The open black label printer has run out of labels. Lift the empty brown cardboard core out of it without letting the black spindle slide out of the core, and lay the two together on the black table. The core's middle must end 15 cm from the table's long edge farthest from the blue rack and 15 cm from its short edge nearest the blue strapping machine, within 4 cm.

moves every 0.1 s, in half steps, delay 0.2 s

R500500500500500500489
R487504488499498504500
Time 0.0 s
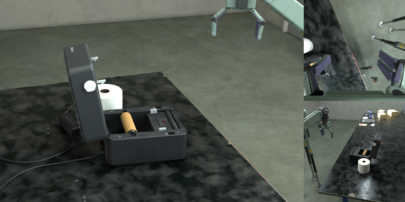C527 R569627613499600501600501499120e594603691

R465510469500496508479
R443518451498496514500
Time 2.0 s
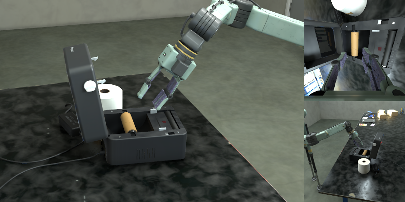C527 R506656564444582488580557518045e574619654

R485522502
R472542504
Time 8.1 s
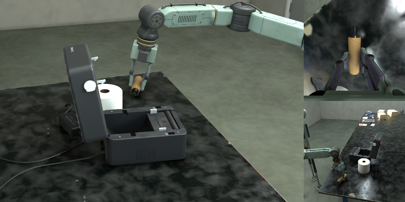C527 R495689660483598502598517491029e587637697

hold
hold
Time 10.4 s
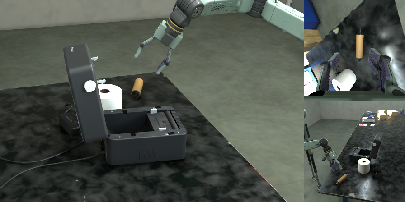C527 R504668659447585505584553492080e605628714

hold
hold
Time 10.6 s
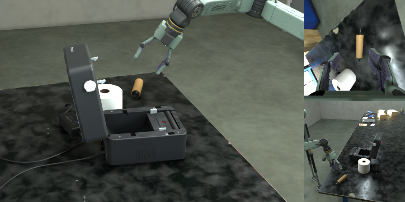C527 R504668659447585505584553492080e605628714

hold
hold
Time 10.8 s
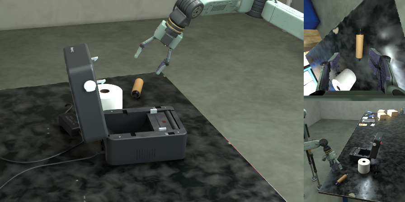C527 R504668659447585505584553492080e605628714

hold
hold
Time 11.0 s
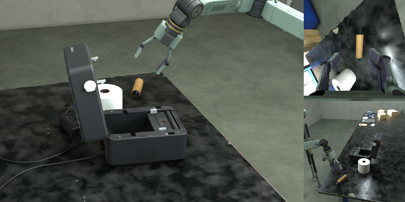C527 R504668659447585505584553492080e605628714

done
